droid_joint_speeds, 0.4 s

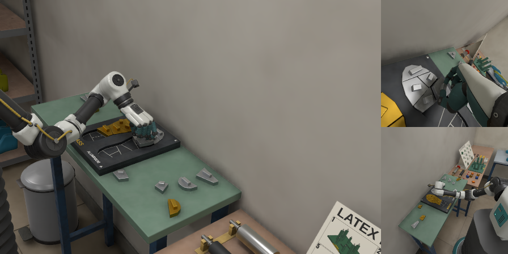R joints 16 29 89 -16 -106 83, 398 -534 47, -5 -10 -99, -11 -99 10, 7, tips 18 31 107, 19 60 109, 6 44 63, -10 42 56, -22 41 51. Torso joints 458. Base. Camera -711 -1100 829, 81 29 -50, 37 -93 7

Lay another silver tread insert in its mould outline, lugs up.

[0.02, -0.05, -0.07, -0.08, 0.04, 0.00, 1.00, 0.000, 0.000, 0.000, 0.000, 0.000, 0.000, 0.000, 0.000, 0.000, 0.000, 0.000, 0.000, 0.000, 0.000, 0.000, 0.000, 0.000, 0.000, 0.000]
